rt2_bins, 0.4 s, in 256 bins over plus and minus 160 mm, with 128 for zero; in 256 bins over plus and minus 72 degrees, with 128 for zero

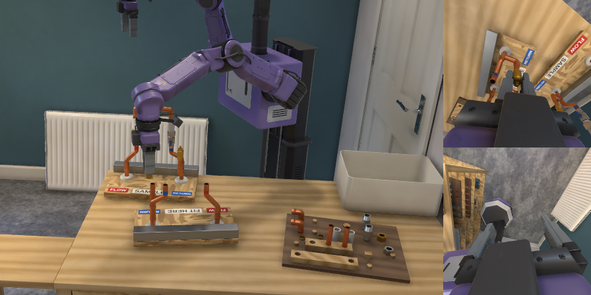R 421 -409 423, 0 0 -100, 0 -100 0, 94. L 628 372 196, 0 1 -100, -19 -98 -1, 20. Base. Camera 1100 1671 878, -44 -80 -41, -89 46 4

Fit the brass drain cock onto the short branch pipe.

0 128 128 128 128 128 128 0 122 129 123 127 128 128 254 128 128 128
